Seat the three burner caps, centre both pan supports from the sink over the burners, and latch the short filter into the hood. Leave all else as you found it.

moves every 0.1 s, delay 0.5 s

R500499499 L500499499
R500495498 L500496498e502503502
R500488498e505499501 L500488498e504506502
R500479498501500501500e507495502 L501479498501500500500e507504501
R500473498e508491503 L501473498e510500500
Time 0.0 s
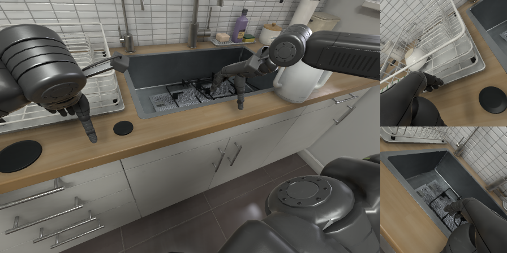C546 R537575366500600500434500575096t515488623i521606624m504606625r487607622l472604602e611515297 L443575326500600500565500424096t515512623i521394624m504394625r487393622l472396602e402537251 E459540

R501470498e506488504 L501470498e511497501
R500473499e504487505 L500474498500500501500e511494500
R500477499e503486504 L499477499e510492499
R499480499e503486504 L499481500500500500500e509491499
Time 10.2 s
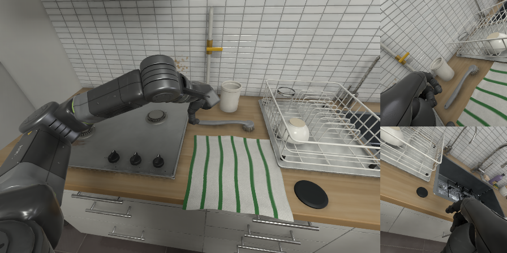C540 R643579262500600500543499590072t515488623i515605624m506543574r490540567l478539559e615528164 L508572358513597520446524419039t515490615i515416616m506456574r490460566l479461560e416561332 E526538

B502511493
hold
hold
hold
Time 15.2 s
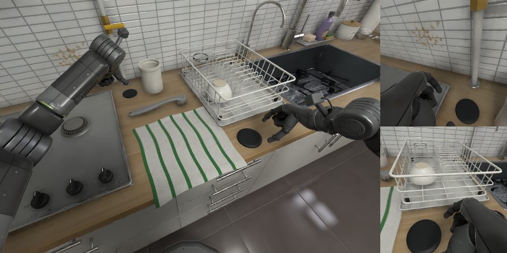C547 R563599346449586505510500600050t515502624i515591625m506543574r490540566l479539560e631573255 L427591401515592538593500464039t515490615i515416616m506456574r490460566l479461560e407570306 E500545

hold
hold
R499498498 L498498498
hold
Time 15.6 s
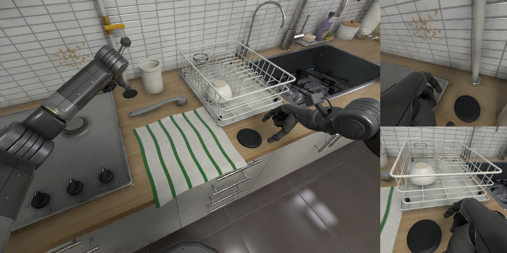C547 R563599346449586505510500600050t515502624i515591625m506543574r490540566l479539560e631573255 L427598401514591538594500465039t515490615i515416616m506456574r490460566l479461560e407571306 E500545

R499498499
R499498499
hold
L500499500
L501503504
L503508510
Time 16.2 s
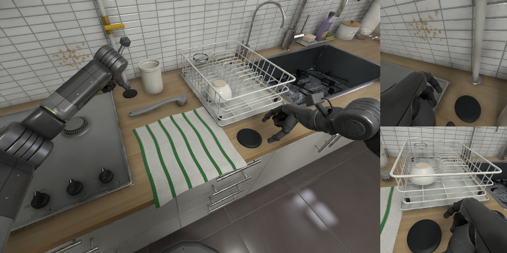C547 R563599345449586505510500600050t515502624i515591625m506543574r490540566l479539560e631572255 L427598401514591538594500465039t515490615i515416616m506456574r490460566l479461560e406571305 E500545

L505513515
L506515518
L505515518
L504514516
L503512511
L502511506
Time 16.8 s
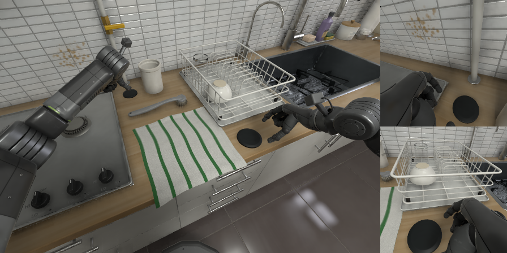C547 R563599345449586505510500600050t515502624i515591625m506543574r490540566l479539560e631572256 L427599403514591538594500465039t515490615i515416616m506456574r490460566l479461560e409571307 E500545

L500510502
L499510500
L499510499
L499509499
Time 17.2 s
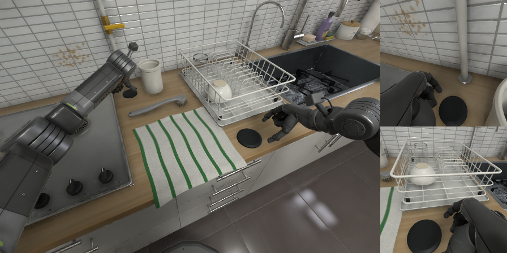C547 R563599345449586505510500600050t515502624i515591625m506543574r490540566l479539560e631572255 L430606411514592537594500465039t515490615i515416616m506456574r490460566l479461560e417571310 E500545

L499506499
hold
hold
Lt500498500i500503500
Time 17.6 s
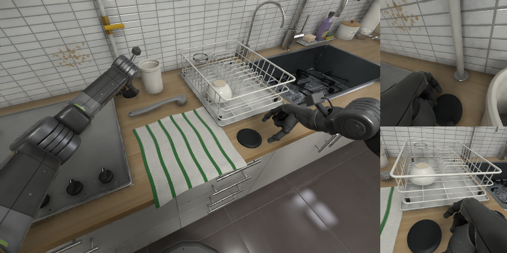C547 R563599345449586505510500600050t515502624i515591625m506543574r490540566l479539560e631572255 L430611413514592538594500465039t515490615i515416616m506456574r490460566l479461560e420573311 E500545

Lt499494499i500507499m500500498r500500498l500500498
Lm500500497r500500497
Lm500500497l501500497
Lt500495500m500500497r500500497l501500497
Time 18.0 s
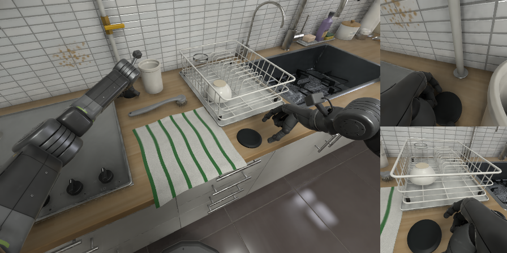C547 R563599345449586505510500600050t515502624i515591625m506543574r490540566l479539560e631572255 L430613413514591538594500465039t516490614i515416615m506456574r490460566l479461560e420574311 E500545

L499501498m500500497
L499500498
Lr499499499l500499499
hold
L499500499
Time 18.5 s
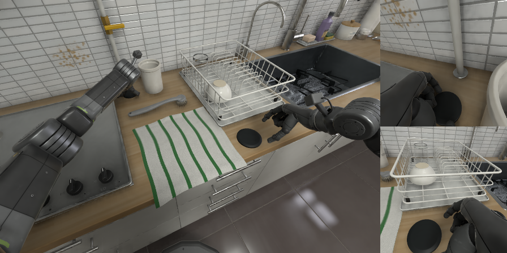C547 R563599346449586505510500600050t515502624i515591625m506543574r490540566l479539560e631573256 L430613413514591538594500465038t515489614i515416615m506456571r490460563l479461558e420574311 E500545

L499500499
L499500499
Lt500495499i501506499m500500499r500499499l500500499
Lt500494499m500500498r500499498
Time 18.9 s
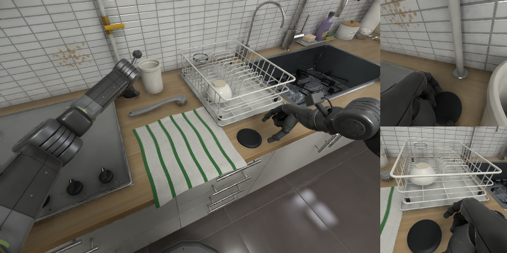C547 R563599345449586505510500600050t515502624i515591625m506543574r490540566l479539560e631572255 L430613413514591538593500465037t516489614i515417615m506456569r490459561l479460556e420574310 E500545

L499499498t500493499i501507499m500500497l500499498
Lt500492499i501508499r500499498
Lt500491498i501509498m500499498r500499498l500499498
Li501510498m500499498r500499498
hold
L499495499
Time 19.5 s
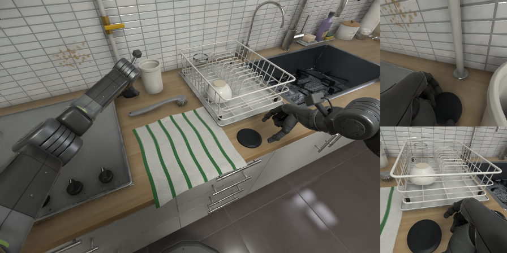C547 R563599345449586505510500600050t515502624i515591625m506543574r490540566l479539560e631573256 L430613413514591538594500465035t516488614i515419615m506456567r490458560l478460554e420573311 E500545

L499491499
L500487500t500490499m500500499r500500498l500500499
L500485499
L500479499
L499472499
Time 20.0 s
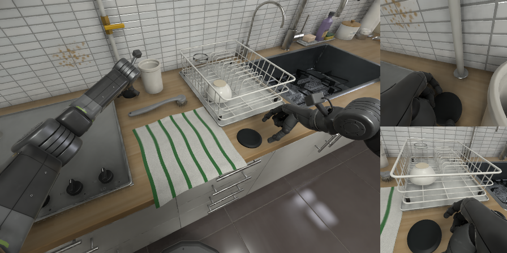C547 R563599345449586505510500600050t515502624i515591625m506543574r490540566l479539560e631572255 L430613413514591538594500465036t516488614i516419615m506455564r490457557l478459552e420574310 E500545

L499464499e497482504
L499462497500501500500
L502465489500505500500
L506473480500510500500
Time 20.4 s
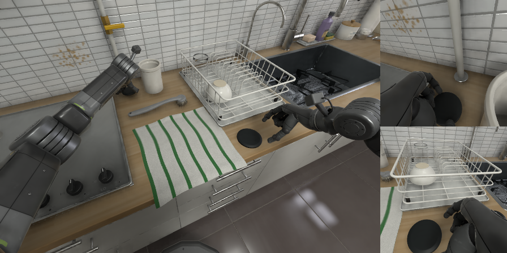C547 R563599345449586505510500600050t515502624i515591625m506543574r490540566l479539560e631572255 L430608413514591538594500465036t516488614i515419615m506455563r490457556l478459551e420572311 E500545

L509481472500515500500
L511487467500518500500
L511490465500520500500e466507480
L512491464500520500500e468505479
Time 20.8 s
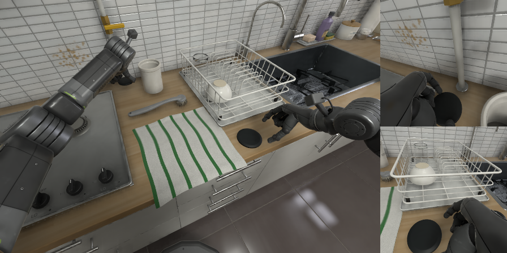C547 R563599345449586505510500600050t515502624i515591625m506543574r490540566l479539560e631572255 L430594412515591538593500463036t516488614i515419615m506455563r490457556l478459551e418566312 E500545

L512490465500520500500e471503480
L513490465500520499500e475503481
L513490465500520499500e476502481
Re501497500 L513490465500520500500e478500481
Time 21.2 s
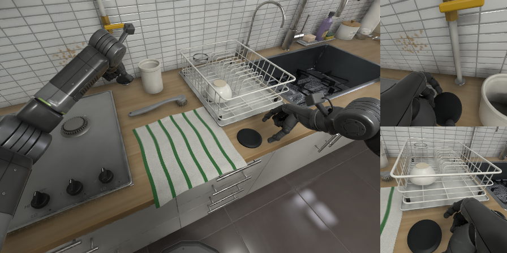C547 R563598345449586505510500600050t515502624i515591625m506543574r490540566l479539560e631572255 L435587400522591534583501445036t516488614i515419615m506455563r490457556l478459551e407568307 E500545

L513490465500520500500
L513489465500520500500
L513490465500520500500
L513489465500520500500
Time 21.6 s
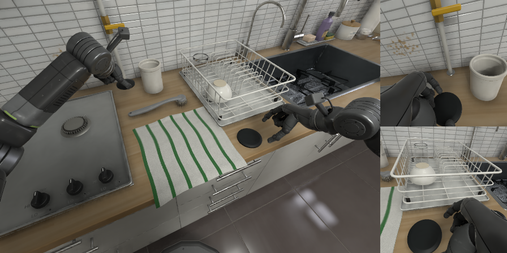C547 R563599345449586505510500600050t515502624i515591625m506543574r490540566l479539560e631572255 L441583386530591528565501424036t516488614i515419615m506455563r490457556l478459551e395569299 E500545

L513490466500520499500
L514490465500520499500
L513490466500520500500
L513490467500519500500
